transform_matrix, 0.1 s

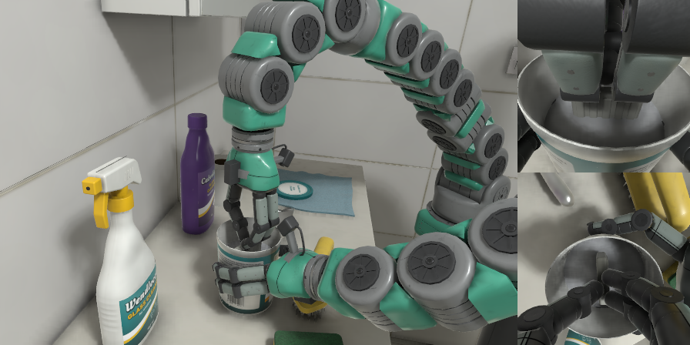R 742 -64 122, 0 0 -100, -38 93 0, 0, tips 0 -9 145, 12 6 147, -12 8 147. L 742 -66 70, 35 -87 -36, -93 -37 0, 86, tips 0 53 146, 12 -50 147, -12 -52 146. Camera 936 410 442, -37 -85 -38, -92 38 5
right matrix: -0.926 -0.377 0.000 0.742 -0.377 0.926 0.002 -0.064 -0.001 0.002 -1.000 0.122; gripper: 0.000; thumb: 0.000 -0.009 0.145; index: 0.012 0.006 0.147; middle: -0.012 0.008 0.147
left matrix: 0.138 -0.928 0.347 0.742 -0.334 -0.373 -0.866 -0.066 0.933 0.004 -0.361 0.070; gripper: 0.086; thumb: 0.000 0.053 0.146; index: 0.012 -0.050 0.147; middle: -0.012 -0.052 0.146

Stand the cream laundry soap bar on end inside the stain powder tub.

right matrix: -0.926 -0.377 0.000 0.742 -0.377 0.926 0.002 -0.065 -0.001 0.002 -1.000 0.121; thumb: 0.000 -0.006 0.144; index: 0.012 0.003 0.146; middle: -0.012 0.006 0.146
left matrix: 0.139 -0.928 0.347 0.742 -0.333 -0.373 -0.866 -0.066 0.933 0.005 -0.361 0.070; gripper: 0.072; thumb: 0.000 0.031 0.144; index: 0.012 -0.032 0.146; middle: -0.012 -0.032 0.146
